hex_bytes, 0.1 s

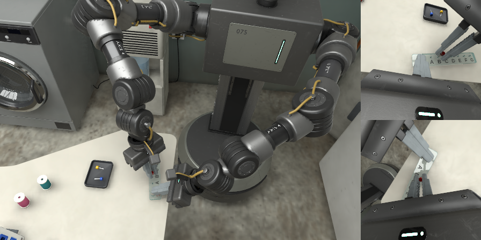R -60 780 422, 18 97 -19, -72 0 -69, 9. L -43 790 368, -74 66 12, 16 0 99, 0. Camera 812, 3 78 63, 100 -3 0

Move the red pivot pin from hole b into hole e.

7F57ED7DF800800800FF9800800800800800800FFF
